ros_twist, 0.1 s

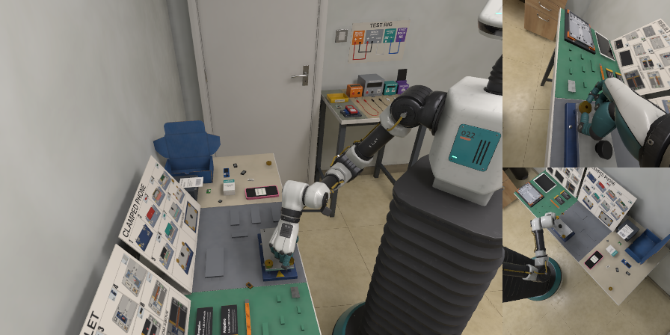R 407 -307 53, 1 1 -100, 92 38 1, 12, tips 16 28 107, 18 64 108, 7 45 62, -10 43 56, -22 42 51. Base. Camera 926 110 839, -57 -62 -54, -72 70 -4

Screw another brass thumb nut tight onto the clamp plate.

twist: {linear: {x: -0.039, y: 0.012, z: -0.005}, angular: {x: 0.02, y: 0.04, z: 0.27}}
gripper: {position: 0.014}
thumb: {thumb_x: -0.004, thumb_y: -0.026, thumb_z: 0.011}
index: {index_x: -0.005, index_y: 0.026, index_z: 0.005}
middle: {middle_x: 0.000, middle_y: 0.000, middle_z: 0.000}
ring: {ring_x: 0.000, ring_y: 0.000, ring_z: 0.000}
little: {little_x: 0.000, little_y: 0.000, little_z: 0.000}
cmd_vel: {linear: {x: 0.000, y: 0.000}, angular: {z: 0.00}}
